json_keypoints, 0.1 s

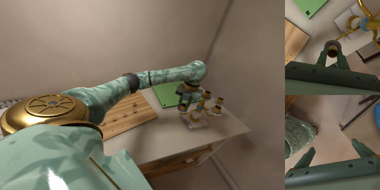R 303 -399 772, 0 0 -100, 58 -82 0, 110. L 540 220 972, -1 0 -100, 25 -97 0, 28. Base. Head 50 41. Camera 116 65 1390, 48 58 -66, 77 -64 0
{"right": {"points": [303.2, -399.1, 891.8, 265.8, -346.1, 771.7, 341.1, -452.1, 771.9]}, "left": {"points": [540.8, 220.1, 1091.5, 545.5, 197.0, 971.5, 533.6, 243.3, 971.6]}, "base": [0.0, 0.0, 0.000], "head": [0.874, 0.717]}

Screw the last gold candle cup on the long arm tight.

{"right": {"points": [303.7, -399.1, 891.6, 266.2, -346.1, 771.5, 341.5, -452.1, 771.6]}, "left": {"points": [542.5, 219.7, 1091.1, 537.6, 201.3, 971.2, 546.4, 237.6, 971.1]}}
